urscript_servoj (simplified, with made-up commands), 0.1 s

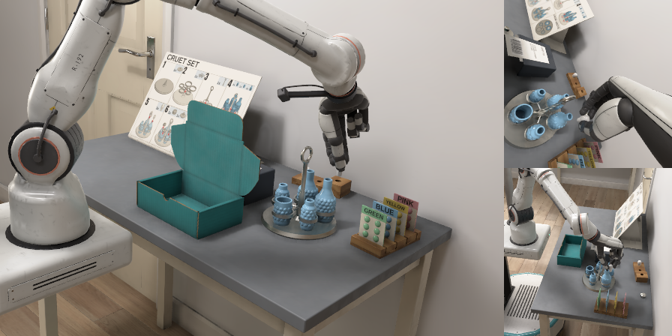R joints 43 18 96 30 66 -128, 596 -312 965, 20 -17 -96, 78 62 6, 11, tips 22 49 176, 34 81 178, 9 83 177, -15 61 80, -31 60 72. Torso joints 426. Base. Camera -476 -986 1388, 71 62 -35, 68 -73 8
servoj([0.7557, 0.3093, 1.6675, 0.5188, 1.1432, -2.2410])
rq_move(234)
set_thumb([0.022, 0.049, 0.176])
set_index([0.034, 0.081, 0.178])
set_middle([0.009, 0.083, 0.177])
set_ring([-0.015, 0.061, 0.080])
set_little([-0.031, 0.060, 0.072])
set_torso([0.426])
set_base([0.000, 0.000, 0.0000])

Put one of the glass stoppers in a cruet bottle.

servoj([0.7519, 0.3040, 1.6757, 0.5174, 1.1352, -2.2372])
rq_move(255)
set_thumb([0.024, 0.067, 0.171])
set_index([0.033, 0.073, 0.175])
set_middle([0.009, 0.075, 0.174])
set_ring([-0.015, 0.062, 0.079])
set_base([0.000, 0.000, -0.0001])
